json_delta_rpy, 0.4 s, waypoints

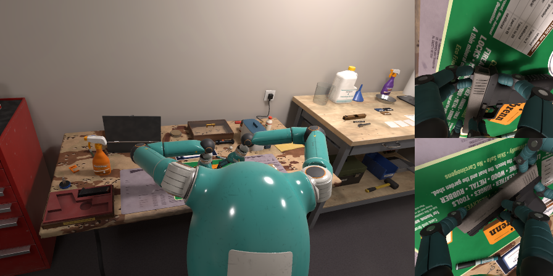R 462 8 40, -5 35 -93, 8 93 35, 61, tips 0 -40 146, 12 39 146, -12 38 147. L 415 130 17, 1 1 -100, 81 58 2, 39, tips 0 30 130, 12 -25 131, -12 -26 131. Base. Camera -585 216 943, 84 -7 -54, -2 -100 9

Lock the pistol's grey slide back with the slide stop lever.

{"right": {"position": {"x": 0.5, "y": 0.0, "z": 0.5}, "rotation": {"roll": 0.0, "pitch": -0.1, "yaw": -0.1}, "grip": 0.49, "thumb": {"thumb_x": 0.0, "thumb_y": -0.3, "thumb_z": 0.0}, "index": {"index_x": 0.0, "index_y": 0.4, "index_z": 0.0}, "middle": {"middle_x": 0.0, "middle_y": 0.2, "middle_z": 0.0}}, "left": {"position": {"x": 0.7, "y": -0.8, "z": -2.0}, "rotation": {"roll": -0.1, "pitch": 0.0, "yaw": 0.0}, "grip": 0.17, "thumb": {"thumb_x": 0.0, "thumb_y": -4.6, "thumb_z": -0.7}, "index": {"index_x": 0.0, "index_y": 5.4, "index_z": -0.9}, "middle": {"middle_x": 0.0, "middle_y": 6.1, "middle_z": -1.4}}}
